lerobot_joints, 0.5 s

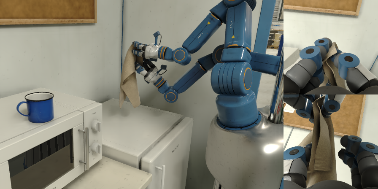R joints -41 91 -1 64 -27 -91 78, 472 381 1186, 30 69 66, 81 -55 21, 31, tips 0 -27 116, 15 26 117, -15 26 117. L joints -56 50 -85 143 29 -61 116, 443 406 1265, 69 72 7, 71 -69 14, 0, tips 0 5 116, 19 -7 119, -17 -10 120. Torso joints 286. Camera -715 722 1426, 91 -27 -31, -27 -96 5
{"right_j1.pos": -41.2, "right_j2.pos": 91.2, "right_j3.pos": -1.3, "right_j4.pos": 63.6, "right_j5.pos": -27.0, "right_j6.pos": -91.0, "right_j7.pos": 78.4, "right_grip.pos": 27, "right_thumb_x.pos": 0.0, "right_thumb_y.pos": -27.2, "right_thumb_z.pos": 116.1, "right_index_x.pos": 15.3, "right_index_y.pos": 26.3, "right_index_z.pos": 117.3, "right_middle_x.pos": -15.0, "right_middle_y.pos": 26.0, "right_middle_z.pos": 117.2, "left_j1.pos": -55.8, "left_j2.pos": 50.0, "left_j3.pos": -84.8, "left_j4.pos": 142.5, "left_j5.pos": 29.1, "left_j6.pos": -61.1, "left_j7.pos": 115.5, "left_grip.pos": 0, "left_thumb_x.pos": 0.0, "left_thumb_y.pos": 5.3, "left_thumb_z.pos": 116.4, "left_index_x.pos": 19.4, "left_index_y.pos": -6.7, "left_index_z.pos": 118.9, "left_middle_x.pos": -17.2, "left_middle_y.pos": -9.6, "left_middle_z.pos": 120.3, "t1.pos": 285.5}

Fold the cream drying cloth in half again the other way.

{"right_j1.pos": -41.6, "right_j2.pos": 91.4, "right_j3.pos": -1.0, "right_j4.pos": 63.7, "right_j5.pos": -26.8, "right_j6.pos": -91.1, "right_j7.pos": 77.9, "right_grip.pos": 10, "right_thumb_x.pos": 0.0, "right_thumb_y.pos": -16.1, "right_thumb_z.pos": 116.2, "right_index_x.pos": 15.3, "right_index_y.pos": 17.2, "right_index_z.pos": 117.5, "right_middle_x.pos": -15.0, "right_middle_y.pos": 17.0, "right_middle_z.pos": 117.4, "left_j1.pos": -55.8, "left_j2.pos": 50.0, "left_j3.pos": -84.8, "left_j4.pos": 142.5, "left_j5.pos": 29.2, "left_j6.pos": -61.2, "left_j7.pos": 115.5, "left_grip.pos": 0, "left_thumb_x.pos": 0.0, "left_thumb_y.pos": -10.9, "left_thumb_z.pos": 103.9, "left_index_x.pos": 15.0, "left_index_y.pos": 6.3, "left_index_z.pos": 111.2, "left_middle_x.pos": -15.5, "left_middle_y.pos": 7.6, "left_middle_z.pos": 110.2, "t1.pos": 285.5}
